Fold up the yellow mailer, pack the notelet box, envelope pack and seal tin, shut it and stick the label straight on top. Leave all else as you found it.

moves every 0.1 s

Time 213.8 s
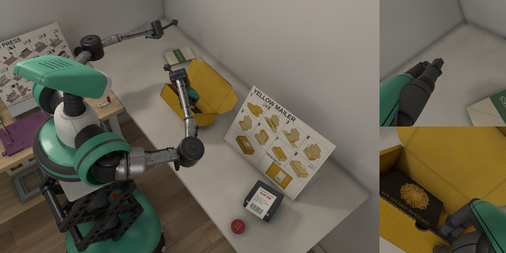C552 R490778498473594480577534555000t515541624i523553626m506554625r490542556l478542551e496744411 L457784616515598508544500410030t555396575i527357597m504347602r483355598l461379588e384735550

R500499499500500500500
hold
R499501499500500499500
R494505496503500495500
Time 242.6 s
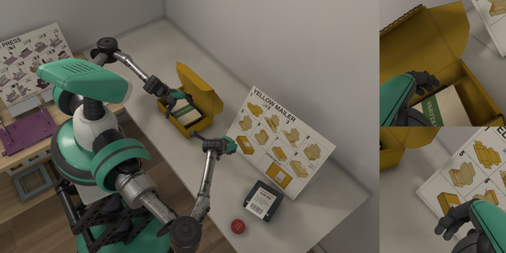C552 R530779432500600500559500581032t514523624i524570626m506570625r490540566l479538559e492732327 L485781491507599486418498443096t515521618i521385619m504385620r487384616l472387596e403737545

B473460495
B472459495
B472459495
B473460495
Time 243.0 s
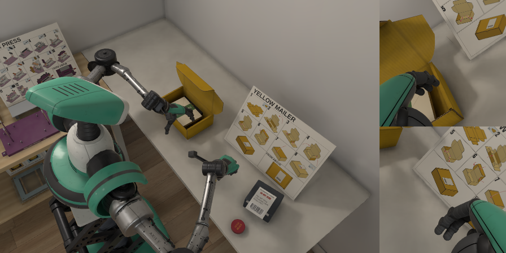C552 R529779406500600500560500580032t514523624i524570626m506570625r490540566l479538559e490732305 L485781466507599487417498444096t515521618i521385619m504385620r487384616l472387596e404737524

B474463495
B477466495
B480471496
B484476497
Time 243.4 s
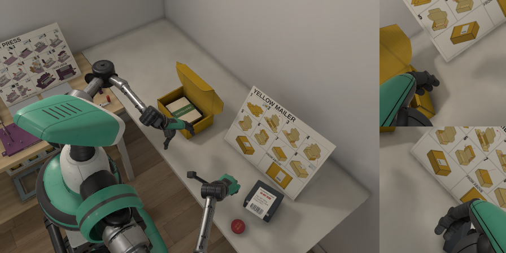C552 R528779386500600501561499579032t514523624i524570626m506570625r490540566l479538559e488732286 L485781447506599487416498445096t515521618i521385619m504385620r487384616l472387596e405737506

B488483498
B493490499
hold
hold
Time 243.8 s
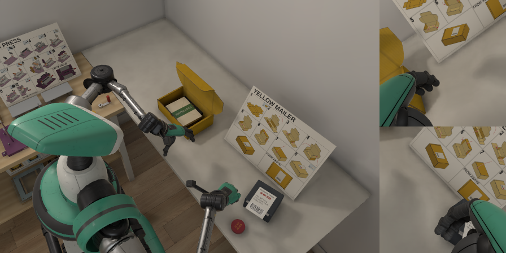C552 R527779380500600501561499579032t514523624i524570626m506570625r490540566l479538559e487732280 L484781441506599487416498446096t515521618i521385619m504385620r487384616l472387596e405737500

hold
hold
hold
R507503493500507500500t501496500i500504500m500504500
